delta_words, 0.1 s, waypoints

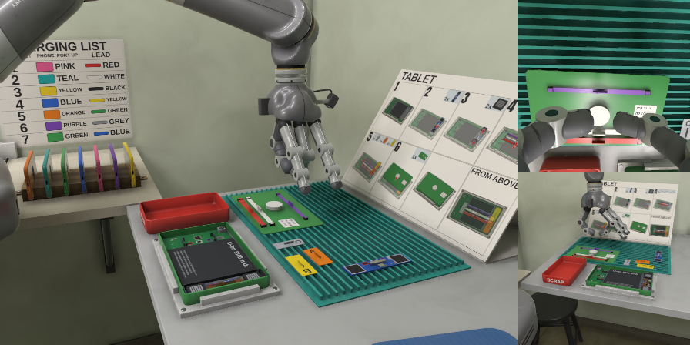R 65 268 822, 2 100 -5, 35 -5 -93, 17, tips 0 -22 159, 30 120 161, 0 19 161, -30 120 161. Camera 1152, 0 31 95, 100 0 0

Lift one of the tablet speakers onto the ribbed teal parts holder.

R up 6 tipaway 0 open 1t500500500i500504497m500500500r500504497
